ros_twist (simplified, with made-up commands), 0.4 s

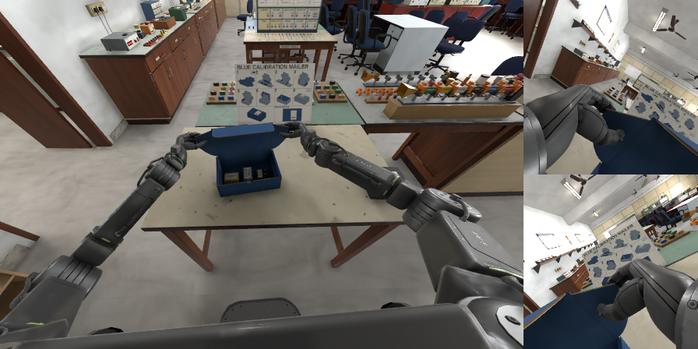R 688 -129 184, 44 86 -24, 90 -43 11, 29, tips 12 17 104, 17 59 105, 3 60 105, -10 60 102, -23 63 92. L 655 181 184, 62 -74 -24, -78 -62 -10, 30, tips 13 -17 104, 18 -59 105, 3 -60 105, -10 -60 102, -23 -63 92. Base. Head -4 50. Camera 131 -5 591, 64 -4 -77, -7 -100 0

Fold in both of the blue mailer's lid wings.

right_twist: {linear: {x: -0.001, y: 0.002, z: 0.001}, angular: {x: 0.00, y: 0.02, z: 0.00}}
right_gripper: {position: 0.019}
right_thumb: {thumb_x: 0.000, thumb_y: 0.011, thumb_z: 0.000}
right_index: {index_x: 0.000, index_y: -0.015, index_z: 0.000}
right_middle: {middle_x: 0.000, middle_y: -0.011, middle_z: 0.000}
right_ring: {ring_x: 0.000, ring_y: -0.010, ring_z: 0.000}
right_little: {little_x: 0.000, little_y: -0.014, little_z: 0.000}
left_twist: {linear: {x: 0.000, y: 0.000, z: 0.000}, angular: {x: 0.00, y: 0.00, z: 0.00}}
left_gripper: {position: 0.016}
left_thumb: {thumb_x: 0.000, thumb_y: -0.011, thumb_z: 0.000}
left_index: {index_x: 0.000, index_y: 0.015, index_z: 0.000}
left_middle: {middle_x: 0.000, middle_y: 0.015, middle_z: 0.000}
left_ring: {ring_x: 0.000, ring_y: 0.018, ring_z: 0.000}
left_little: {little_x: 0.000, little_y: 0.015, little_z: 0.000}
cmd_vel: {linear: {x: 0.000, y: 0.000}, angular: {z: 0.000}}
head: {pan: 0.00, tilt: 0.00}
